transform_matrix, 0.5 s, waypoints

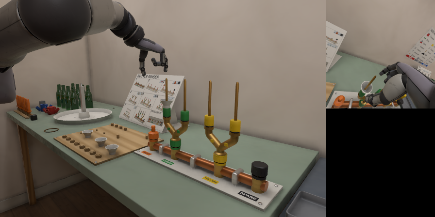R 467 -253 296, 28 20 -94, 85 -51 14, 39, tips 13 4 104, 13 74 105, 5 37 62, -8 34 56. Base. Camera -16 -775 318, 69 70 -20, 71 -71 -1
matrix: 0.453 0.847 0.278 0.467 0.836 -0.512 0.197 -0.253 0.309 0.143 -0.940 0.296; gripper: 0.039; thumb: 0.013 0.004 0.104; index: 0.013 0.074 0.105; middle: 0.005 0.037 0.062; ring: -0.008 0.034 0.056
base: 0.000 0.000 0.000

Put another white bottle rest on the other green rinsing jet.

matrix: 0.183 0.962 0.204 0.457 0.931 -0.236 0.279 -0.121 0.317 0.139 -0.938 0.273; ring: -0.008 0.034 0.055
